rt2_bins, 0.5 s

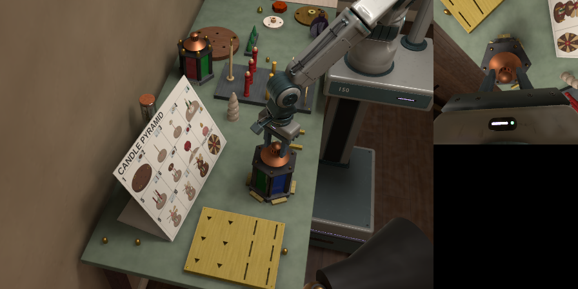R 499 -248 181, 0 0 -100, -50 -87 0, 46. Base. Camera 1329 -210 1145, -63 -16 -76, -24 97 0

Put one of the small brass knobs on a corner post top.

0 102 113 158 128 129 129 148 128 128 128
